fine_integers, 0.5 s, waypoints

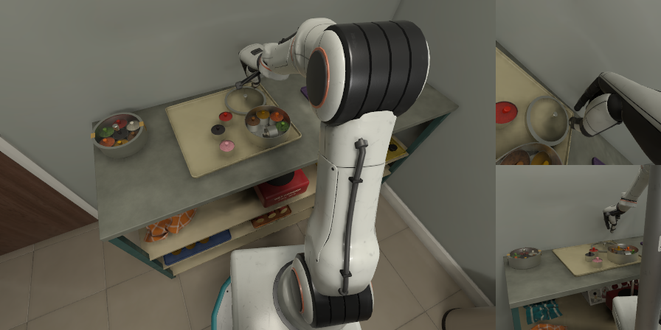R 797 75 157, 37 -8 -93, 88 36 32, 8, tips 21 45 177, 22 85 178, 9 63 106, -15 57 94, -30 55 85. Camera 13 151 716, 56 -4 -82, -8 -100 0
79686,7518,15701,15856,22789,2113,754,2140,4507,17668,2220,8527,17773,867,6255,10558,-1491,5651,9390,-3045,5539,8474

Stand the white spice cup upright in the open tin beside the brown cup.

64245,5671,10532,15787,23027,-6424,517,2142,4709,17667,2230,8506,17773,864,6172,10586,-1495,5729,9418,-2943,5565,8438
